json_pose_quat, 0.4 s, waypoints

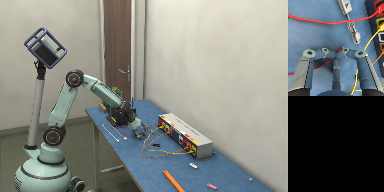R 473 -263 804, 49 -14 -86, 17 -95 25, 2, tips 0 -9 132, 7 4 132, -7 6 132. Base. Camera -594 -1482 1669, 62 71 -34, 75 -66 2
{"arm": {"position": [0.473, -0.263, 0.804], "rotation": [0.103, 0.957, 0.115, 0.245], "gripper": 0.002, "thumb": [0.000, -0.009, 0.132], "index": [0.007, 0.004, 0.132], "middle": [-0.007, 0.006, 0.132]}, "base": [0.000, 0.000, 0.000]}

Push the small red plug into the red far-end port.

{"arm": {"position": [0.474, -0.264, 0.833], "rotation": [0.103, 0.957, 0.115, 0.246], "gripper": 0.000, "thumb": [0.000, 0.002, 0.124], "index": [-0.008, -0.004, 0.119], "middle": [0.007, -0.004, 0.119]}}
